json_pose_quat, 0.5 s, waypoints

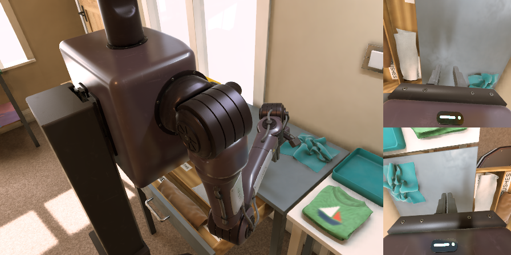R 466 -78 917, 18 0 -98, -98 -1 -18, 3. L 464 102 916, 17 0 -98, 98 1 17, 30. Base. Camera -160 -514 1613, 45 67 -59, 79 -61 -10
{"right": {"position": [0.466, -0.078, 0.917], "rotation": [0.065, -0.708, 0.701, -0.063], "gripper": 0.003}, "left": {"position": [0.464, 0.102, 0.916], "rotation": [0.063, 0.701, 0.708, 0.060], "gripper": 0.030}, "base": [0.000, 0.000, 0.000]}

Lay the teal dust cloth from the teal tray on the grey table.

{"right": {"position": [0.466, -0.079, 0.917], "rotation": [0.065, -0.708, 0.700, -0.064], "gripper": 0.007}, "left": {"position": [0.464, 0.101, 0.916], "rotation": [0.064, 0.701, 0.708, 0.059]}, "base": [0.065, -0.037, 0.002]}
